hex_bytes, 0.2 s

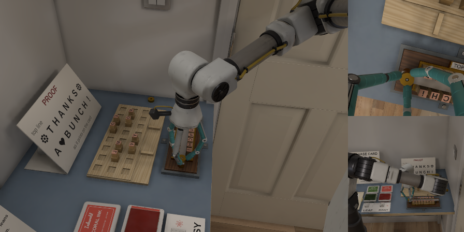R 54 637 574, 1 100 -1, 40 0 92, 19, tips 0 -15 198, 17 5 199, -12 10 199. Base. Camera 691, 3 64 77, 100 -5 0

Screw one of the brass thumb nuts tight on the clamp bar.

80D7FE7FF80381B8C0FA48008008007FB812800800800800800800800
